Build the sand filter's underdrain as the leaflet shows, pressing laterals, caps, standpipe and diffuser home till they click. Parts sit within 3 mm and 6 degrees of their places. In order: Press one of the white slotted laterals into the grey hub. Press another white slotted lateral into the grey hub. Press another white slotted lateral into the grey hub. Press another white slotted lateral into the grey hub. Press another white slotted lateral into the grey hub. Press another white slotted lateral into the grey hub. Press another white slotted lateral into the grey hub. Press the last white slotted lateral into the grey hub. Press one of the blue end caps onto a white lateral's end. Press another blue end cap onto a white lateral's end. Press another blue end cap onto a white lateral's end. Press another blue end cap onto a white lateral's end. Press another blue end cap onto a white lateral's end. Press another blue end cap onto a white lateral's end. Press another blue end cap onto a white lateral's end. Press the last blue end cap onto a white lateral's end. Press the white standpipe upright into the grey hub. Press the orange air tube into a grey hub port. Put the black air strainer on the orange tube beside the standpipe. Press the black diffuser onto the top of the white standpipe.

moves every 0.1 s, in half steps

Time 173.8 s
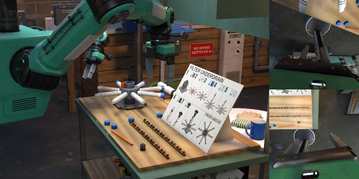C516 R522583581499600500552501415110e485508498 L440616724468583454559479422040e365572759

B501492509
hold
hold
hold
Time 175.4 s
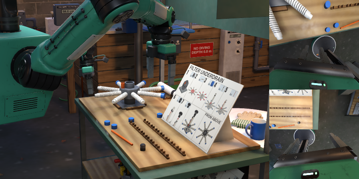C516 R523583582499600500553500415110e488508498 L447631711512598482503482402040e355578757

L533556451507538436500
L533558448503536437500e459528491
L532556446499530439500
L529552449497526443500
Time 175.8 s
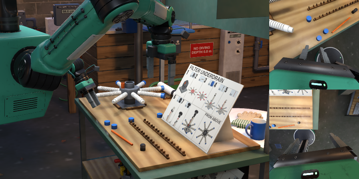C516 R523583582499600500553500415110e488508498 L456645698553581476468493406040e347584755

L523546455496522453500
L517536463495516463500
L513524475494510475500
L507514484496506486500
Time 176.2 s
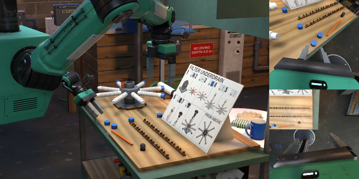C516 R523583582499600500553500415110e488508498 L459651692567567467457499410040e344591753

L502506492497502492500
hold
L498500501
hold
hold
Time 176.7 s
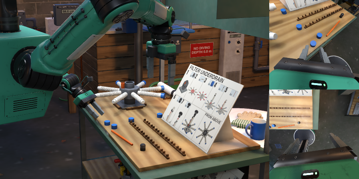C516 R523583582499600500553500415110e488508498 L460652691569564466456499410040e343593753

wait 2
L500500500
hold
L498498501
hold
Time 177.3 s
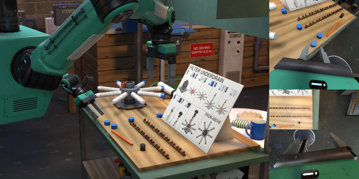C516 R523583582499600500553500415110e488508498 L460652691569564466456499410040e343593753

hold
L504502495
L510508494
L521516492
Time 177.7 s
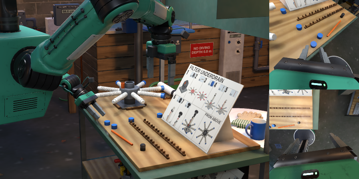C516 R523583582499600500553500415110e488508498 L462654691569564466456499410040e345594753

L529520489
L532524487
L528524485
L519518488
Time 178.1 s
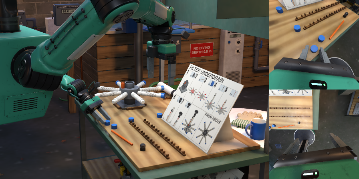C516 R523583582499600500553500415110e488508498 L468659688569564466456499410040e352600752

L512510493
hold
L499500498
hold
L499500498500500500460
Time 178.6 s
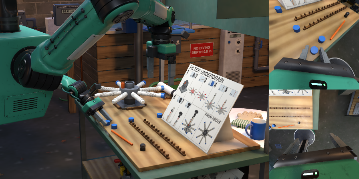C516 R523583582499600500553500415110e488508498 L469660687569564466456499410040e354602751

hold
hold
L497498499
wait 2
L499488498
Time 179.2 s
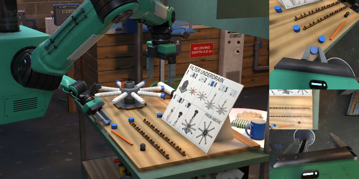C516 R523583582499600500553500415110e488508498 L469660687569564466456499410026e354602751

L499474498e506484506
L500452500502502503500
L507436503505506508500
L521426503511516521500
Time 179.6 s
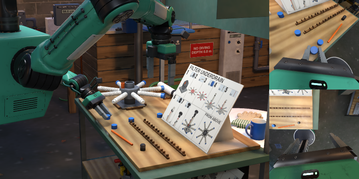C516 R523583582499600500553500415110e488508498 L470651688566567466454500411026e356596753

L534424505520526535500
L546436509533532545500
L556452514545532549500e665428488
L563472522554528549500
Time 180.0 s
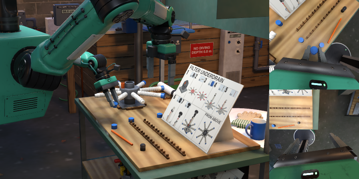C516 R523583582499600500553500415110e488508498 L480638690536589473437502423026e382582754

L566486527561526544500
L570502532566524541500
L571512538568522537500
L574522543571522533500
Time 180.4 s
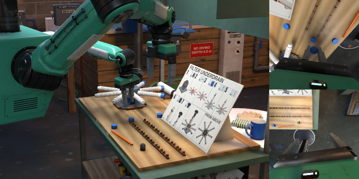C516 R523583582499600500553500415110e488508498 L493638695507599508423511437026e416570741

L574526546570522529500
L566526541562518523500
L555522534551514517500
L537516524535512511500
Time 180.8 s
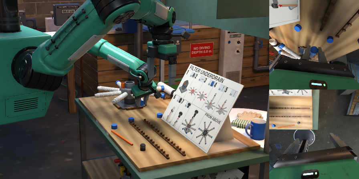C516 R523583582499600500553500415110e487508498 L509644705491583556412519457026e438568720

L523510514523508507500
L511506510514504503500
L503504505
L500502504502502499500
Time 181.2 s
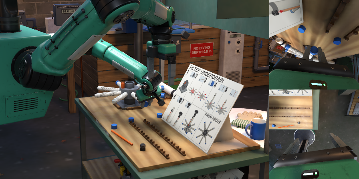C516 R523583582499600500553500415110e487508498 L513646707490575565410520463026e443570714

L497500507
hold
hold
hold
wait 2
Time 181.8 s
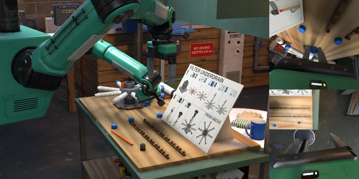C516 R523583582499600500553500415110e487508498 L513646708491575565409521463026e443570715

L494498502
hold
hold
hold
L495498508
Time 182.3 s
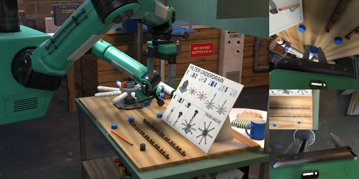C516 R523583582499600500553500415110e487508498 L513646708491575565409521463026e442570715

L495500515
L493500519
L492498517
L492498517
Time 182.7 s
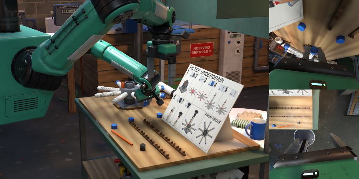C516 R523583582499600500553500415110e487508498 L512646711491575565409521463026e441569717

L493498516
L492498514
L491498513
L489500516
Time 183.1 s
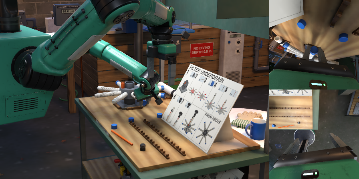C516 R523583582499600500553500415110e487508498 L511646714491575565409521464026e439569719

L488502522
L487504525
L488506526
L488508529
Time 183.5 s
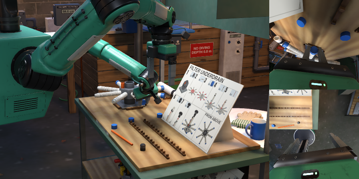C516 R523583581499600500553501415110e487508498 L510646716492575565409521464026e438569721

hold
L492504514
L496500500
L498500494501500502500
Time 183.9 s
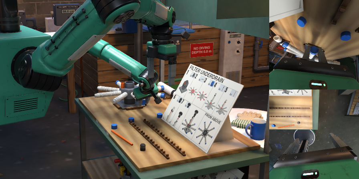C516 R523583581499600500553500415110e488507499 L510646716491575565409521464026e438569720

L497500492
L497498492
hold
hold
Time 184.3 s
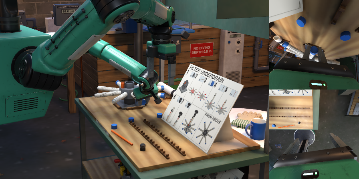C516 R523583582499600500553500415110e488508498 L510646716491575565409521464026e439569720

hold
L497500499
L495500503500500500514
L495502503
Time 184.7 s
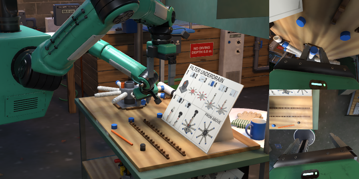C516 R523583581499600500553501415110e487508498 L510646716491575566409521464040e439569720

hold
hold
L498496501
L498490494
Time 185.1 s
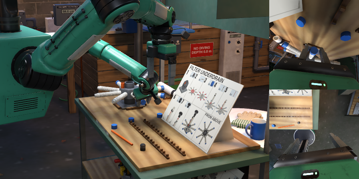C516 R523583582499600500553500415110e487508498 L510646716491575566409520464040e439569720

L499482487
L499468472497500499500
L497458462492502495500
L487460454480508491500
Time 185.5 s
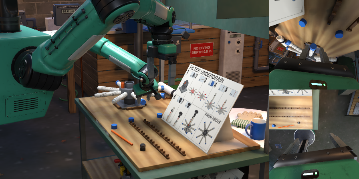C516 R523583582499600500553501415110e487508498 L510639709494578562409521464040e439565720

L475466449466512488500
L465474444453518485500
L458480441443522484500
L454494446435526487500
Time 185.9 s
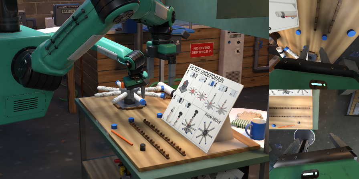C516 R523583582499600500553500415110e487508498 L503634697510595531406519471040e426563733

L451508453431528492500
L447522460430530494500
L445530466431532499500
L444536471431534503500
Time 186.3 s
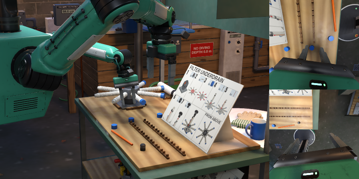C516 R523583582499600500553500415110e488508498 L492639689513597479402510486040e407574746

L443540474430536506500
L446544478433536509500
L451542482438534511500
L458536486450528510500
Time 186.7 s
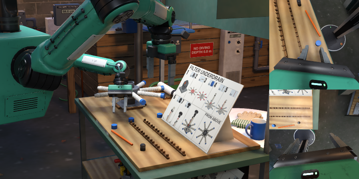C516 R523583582499600500553500415110e488508498 L481648685496577436400502509040e396591748

L466530491460522508500
L477520493474514507500
L485512495484508505500
L491504496494504502500
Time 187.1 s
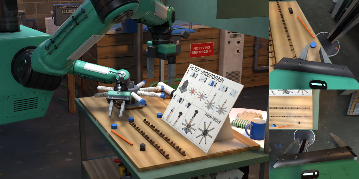C516 R523583582499600500553500415110e488508498 L477652684486564425402500519040e395599745

hold
hold
L498498501500500500500
hold
L498504494
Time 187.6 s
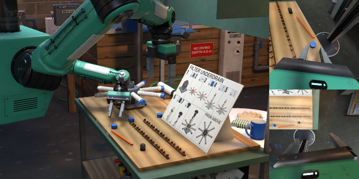C516 R523583582499600500553500415110e488508498 L477652684486564425402500519040e395600745

L497510488
L496518479
L496522472e514508491
L494526468
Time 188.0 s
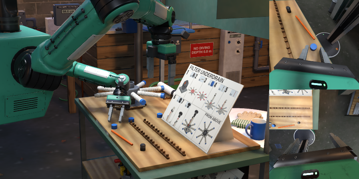C516 R523583582499600500553500415110e488508498 L477656679485564425402500519040e396601744

L494524471
L492520477
L495510484
L497504492
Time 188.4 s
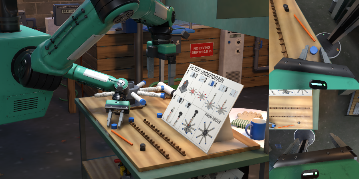C516 R523583582499600500553500415110e488508498 L476660675485564425402500519040e397604743

hold
hold
L497498499500500500460
hold
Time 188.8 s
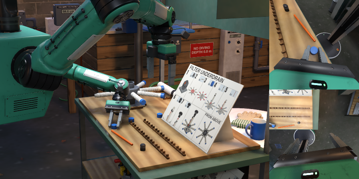C516 R523583582499600500553500415110e488508498 L476660674485564425402500519026e397604743

hold
hold
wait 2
L498488501
L498476501
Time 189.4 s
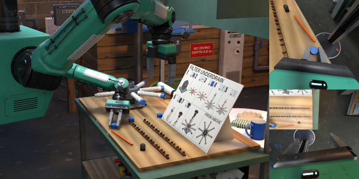C516 R523583582499600500553500415110e488508498 L476659674485564425402500519026e397604743

L497456502504502500500
L496440505511502498500
L492436514527506497500
L489440524543508494500
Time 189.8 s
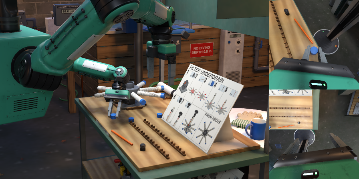C516 R523583582499600500553500415110e488508498 L475647677485574435402499522026e397596746

L487450532558510491500
L483460541569512490500
L485476547572512487500
L485490552574512482500e523426499
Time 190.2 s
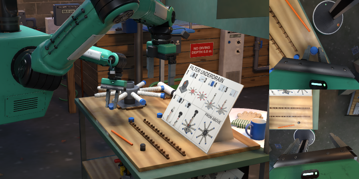C516 R523583582499600500553500415110e488508498 L472641686489597480404495528026e401578748

L488500555572514478500
L488506560570512477500
L487512562569512475500
L489516561566512473500
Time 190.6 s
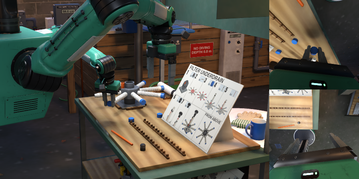C516 R523583582499600500553500415110e487508498 L470643698508594532406497534026e405568747

L492516555555510475500
L493514545543508478500
L493510530530506484500
L493506519518504491500
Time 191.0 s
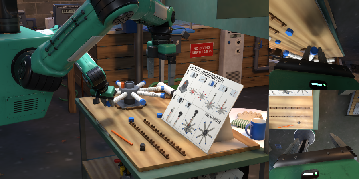C516 R523583582499600500553500415110e487508498 L469645707523579556408500538026e406568747

L495504510510502496500
L497502507506502498500
L499502506
L500500504
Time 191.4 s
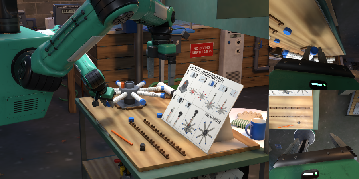C516 R523583582499600500553500415110e487508498 L469646708525577559408500540026e407568746

hold
L497498502
L497498502
hold
hold
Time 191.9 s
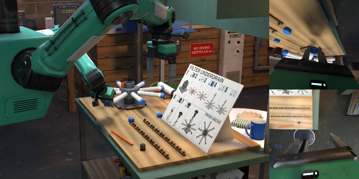C516 R523583582499600500553500415110e487508498 L469646709525577559408500540026e406568747

L503500508
L505500516
L506500517
L506500517
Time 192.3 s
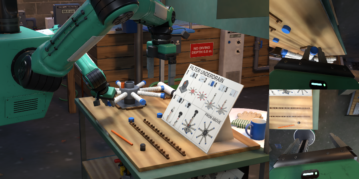C516 R523583582499600500553500415110e487508498 L471646711525577559408499540026e405568747

L506498517
L505498516
L503498512
L503500512
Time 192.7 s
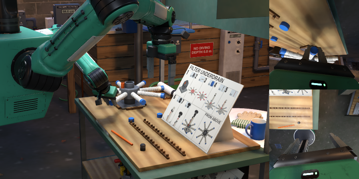C516 R523583582499600500553500415110e487508498 L472646715525577559408499540026e404567748

L503500517
L506500520
L507504522
L507506526
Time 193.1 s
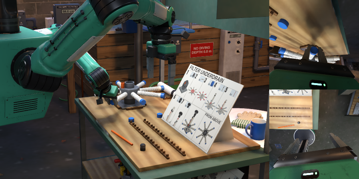C516 R522583581499600500553500415110e487508498 L473646717525577558408500540026e403567748

L508508528
hold
L501504516
L495500503
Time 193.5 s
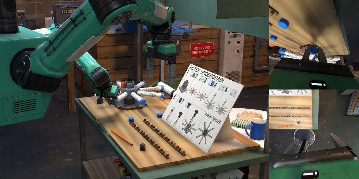C516 R523583581499600500553501415110e488508499 L474646717525577558409500540026e402567748

L491498496
L490498492
hold
hold
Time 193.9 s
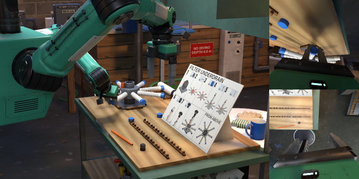C516 R523583582499600500553500415110e487508498 L474646717526577558408500540026e403567748

hold
hold
L496500500
L498500504500498500514
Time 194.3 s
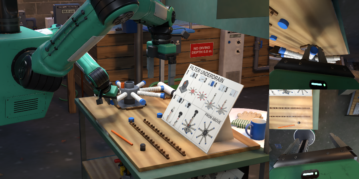C516 R523583582499600500553500415110e487508498 L473646717526577558409500540026e403567748

hold
L498500504
hold
hold
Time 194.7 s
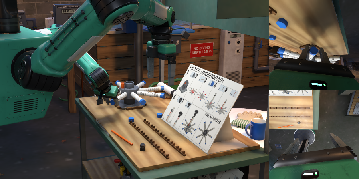C516 R523583582499600500553500415110e487508498 L473647718525577559408500540040e402567748

L496490493
L492480484
L490468469
L493462455502500499500
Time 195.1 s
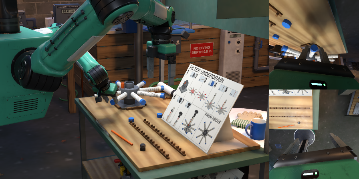C516 R523583582499600500553500415110e487508498 L472643714525577559408500540040e404566748

L505474437506500498500
L523496428508498497500
L549522429508500497500
L567540437508504497500
